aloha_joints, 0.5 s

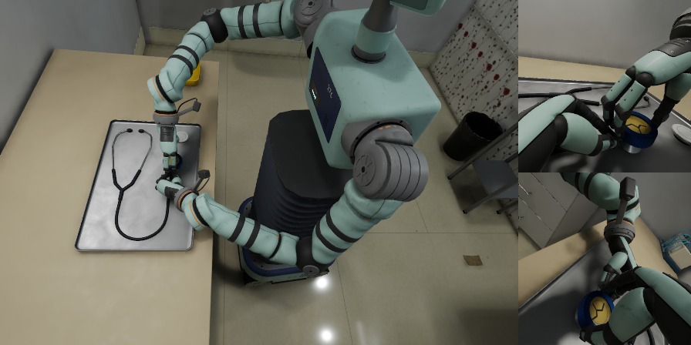R joints 64 42 -63 97 97 -63 -5, 468 -25 841, 1 -1 -100, 13 99 -1, 45, tips 14 11 105, 18 69 105, 3 69 105. L joints 18 14 -19 102 65 -58 48, 474 11 821, -9 -83 -55, -99 11 0, 0, tips 13 -35 105, 14 -47 106, 5 -38 52. Torso joints 231. Base. Camera 396 479 1561, -20 -51 -83, -98 16 13
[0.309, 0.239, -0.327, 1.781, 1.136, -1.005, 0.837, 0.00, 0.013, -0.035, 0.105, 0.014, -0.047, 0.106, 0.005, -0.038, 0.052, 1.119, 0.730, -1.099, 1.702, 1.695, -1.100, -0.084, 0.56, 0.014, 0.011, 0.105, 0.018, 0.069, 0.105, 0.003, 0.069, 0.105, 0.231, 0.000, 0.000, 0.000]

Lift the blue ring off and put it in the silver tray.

[0.309, 0.241, -0.326, 1.783, 1.138, -1.007, 0.837, 0.00, 0.020, -0.076, 0.076, 0.024, -0.004, 0.074, 0.005, -0.037, 0.053, 1.311, 0.427, -1.131, 1.106, 2.491, -1.937, -1.124, 0.39, 0.012, 0.020, 0.104, 0.018, 0.063, 0.104, 0.004, 0.063, 0.104, 0.231, 0.000, 0.000, 0.000]
